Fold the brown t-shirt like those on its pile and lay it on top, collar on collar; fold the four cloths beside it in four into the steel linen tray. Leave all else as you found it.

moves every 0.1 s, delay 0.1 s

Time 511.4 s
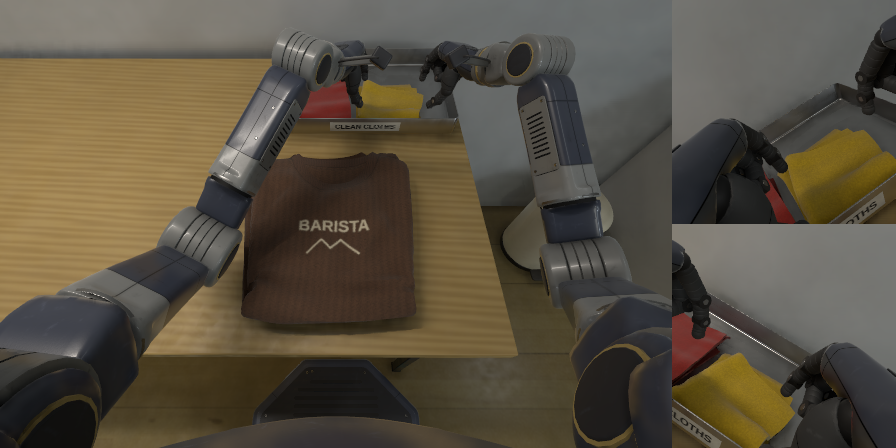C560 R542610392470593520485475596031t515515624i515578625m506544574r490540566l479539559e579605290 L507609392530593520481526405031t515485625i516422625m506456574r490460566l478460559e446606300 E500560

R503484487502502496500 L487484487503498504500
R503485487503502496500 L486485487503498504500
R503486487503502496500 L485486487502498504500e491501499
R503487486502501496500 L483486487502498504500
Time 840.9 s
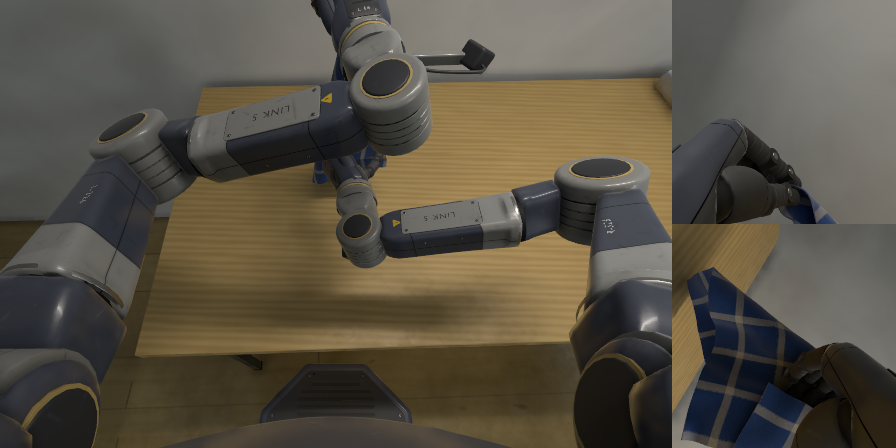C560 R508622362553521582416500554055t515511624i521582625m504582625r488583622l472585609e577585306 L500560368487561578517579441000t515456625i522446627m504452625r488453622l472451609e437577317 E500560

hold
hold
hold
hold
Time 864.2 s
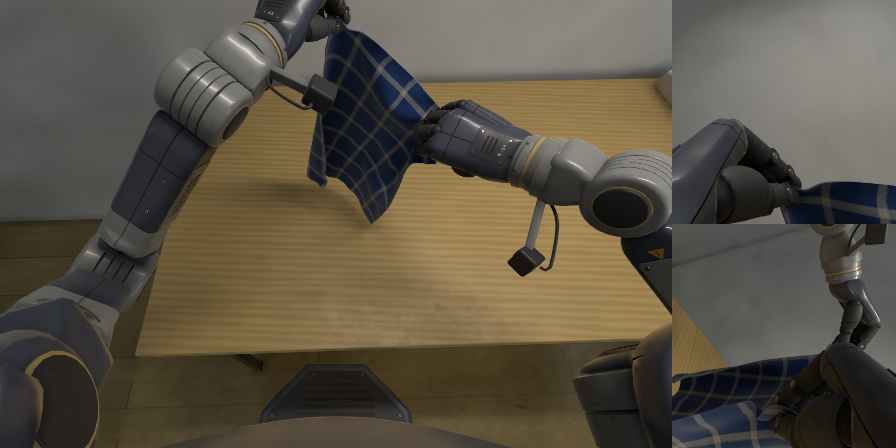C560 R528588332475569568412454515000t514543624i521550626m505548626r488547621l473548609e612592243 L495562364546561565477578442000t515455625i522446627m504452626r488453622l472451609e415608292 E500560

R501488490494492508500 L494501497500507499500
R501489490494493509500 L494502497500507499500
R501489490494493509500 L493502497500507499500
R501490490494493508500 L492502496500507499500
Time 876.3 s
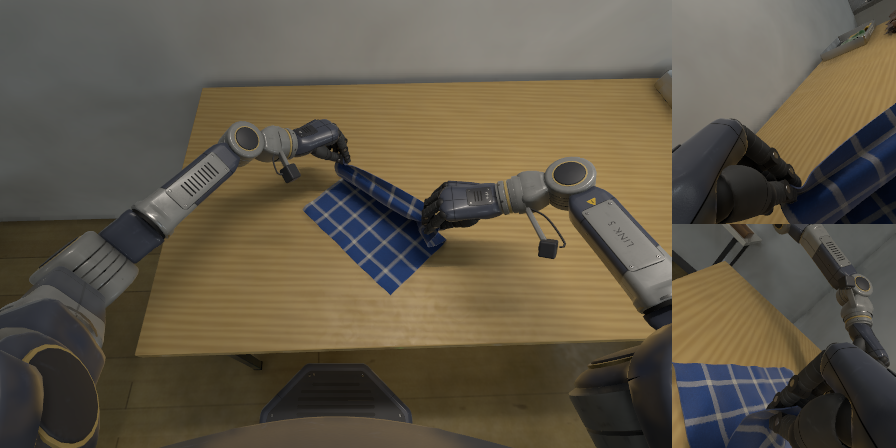C560 R541645328468594511405467501000t515544624i522551626m505548627r487548622l473548609e607600254 L496643371545589510430542443000t514452624i522445627m504450627r488453622l472451609e408606290 E500560

R483513483500500491500e499502496 L484514485495501505500e490498494
R484513484500500491500 L484514486495500505500
R484514485500500492500 L484515486495500506500
R484514485500500492500 L485516486494500506500
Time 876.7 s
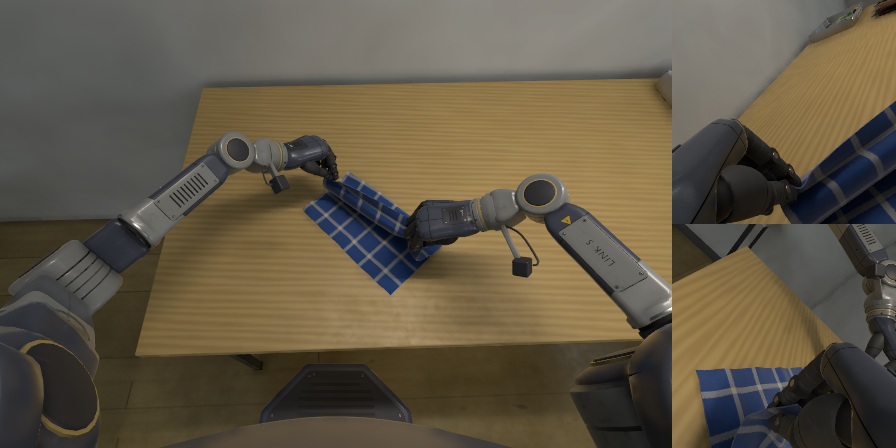C560 R534651322480597511402479501000t515544624i522551626m505549627r487548622l473548609e606600252 L490650364538592503427532440000t514452624i522445627m504450627r488453622l472451609e404606286 E500560

R485514485500500491500 L486516488494500506500
R487513487500500491500 L487515489495500506500
R489512489500500493500 L489514491495500506500
R492510491500500494500 L492511493496500504500
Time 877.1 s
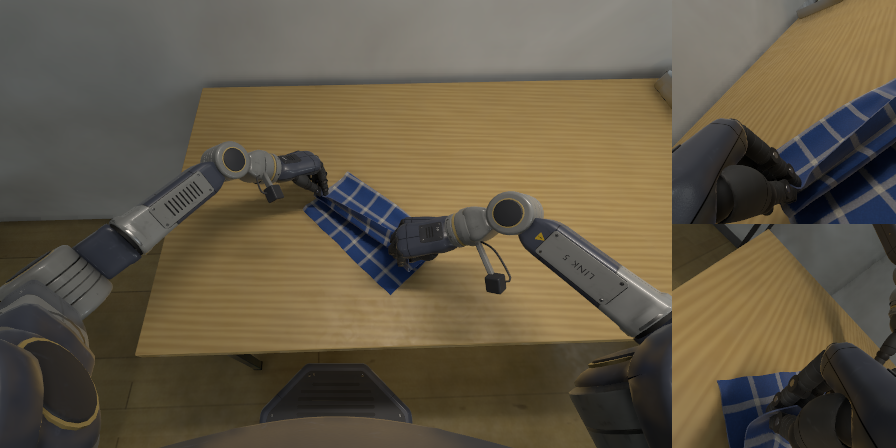C560 R528657317491599511400491500000t515544624i522551626m505549627r487548622l473548609e607599255 L484657359530595496425521438000t514452624i523445627m504450627r488453622l472451609e402605285 E500560

R494507493500500496500 L494509495497500503500
R497503496500500498500 L496505497
hold
hold
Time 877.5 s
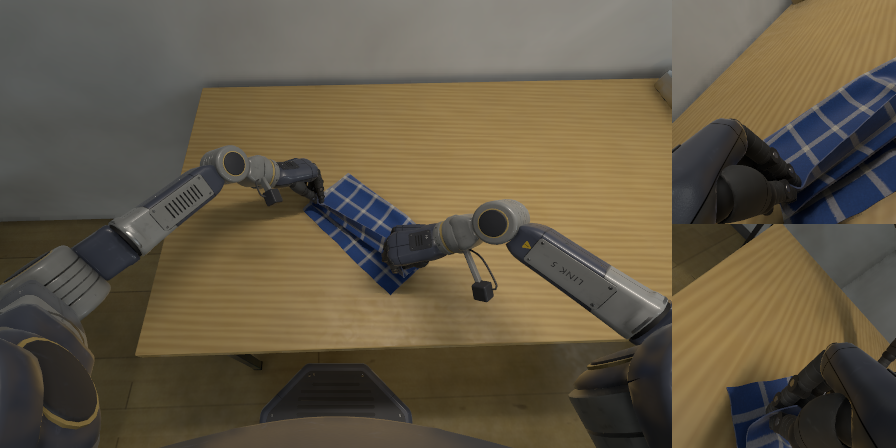C560 R527659315495599511400495500000t515544624i522551626m505549627r487548622l473548609e607599256 L483659358528596493424518437000t514452624i523444627m504450627r488453622l472451609e402605285 E500560

R501500498
R501500499 L500498500
R502497500 L502495503501500500500
R505494502500501502500 L505492506502500499500t506462478
R508490504500501504500 L509488509502500498500e503495510
R510488506500500505500 L511485512503500497500e505494512
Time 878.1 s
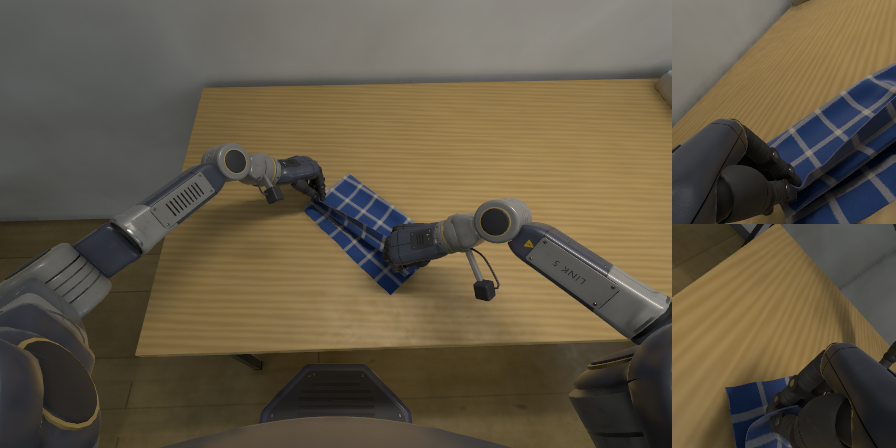C560 R528657316492599511400492501000t515544624i522551626m505549627r487548622l473548609e607599254 L485657359529596494424519438000t514452624i523445627m504450627r488453622l472451609e403604287 E500560

R512485509500500505500 L513482515504500497500
R514483511500500506500 L515480516505500496500
R517483513500500508500 L516480517506500495500
R519482515500500509500 L516480517507500494500
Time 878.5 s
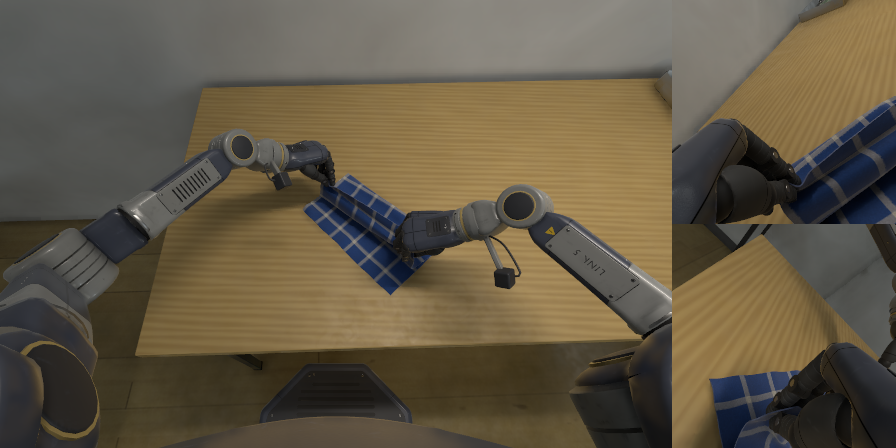C560 R533650320484598511401483501000t515544624i522551626m505549627r487548622l473548609e608598253 L491649366534594499425527439000t514452624i523445627m504450627r488453622l472451609e406602292 E500560

R520482517500500509500 L516480517507499493500
R520483518500500509500 L516482517507499493500
R521485518500500509500 L517484518507500494500
R521486518500500509500 L518485518506500495500
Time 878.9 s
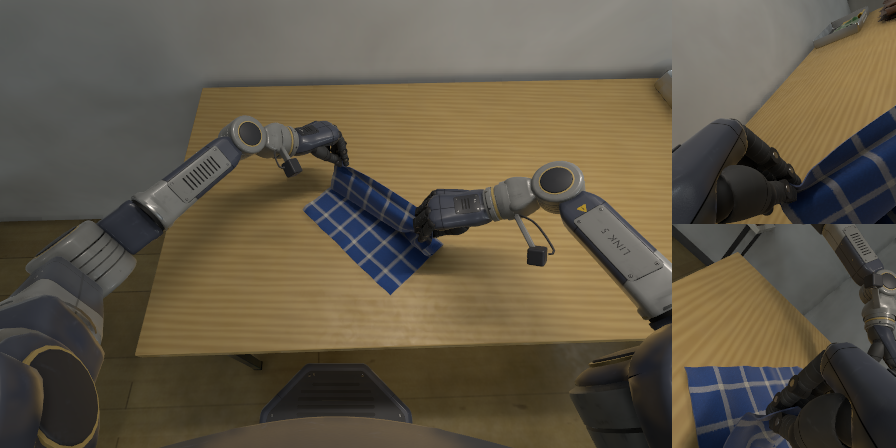C560 R541643328470595512405470500000t515544624i522551626m505548627r487548622l473548609e608598255 L499642374543590508429539442000t514452624i523445627m504450627r488453622l472451609e412603295 E500560

R519488517500500508500 L517487517505500495500
R517490515500501507500 L515489516504500496500
R513493512500501505500 L512492513504499497500
R510495508500500504500 L508494509503499497500
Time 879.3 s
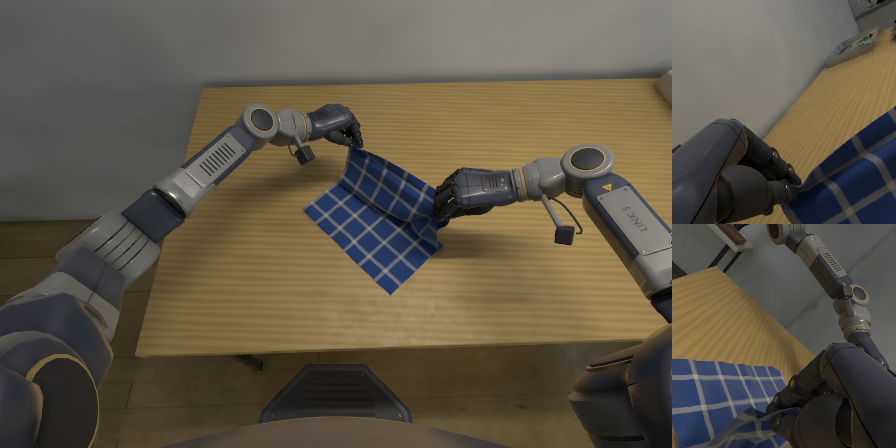C560 R549638336459590512409459501000t515544624i522551626m505548626r487548622l473548609e607597259 L507637381549586513431547445000t514452624i523445627m504450627r488453622l472451609e419603299 E500560

R505497503 L503497503e505498504
R501498500 L500498500
hold
hold
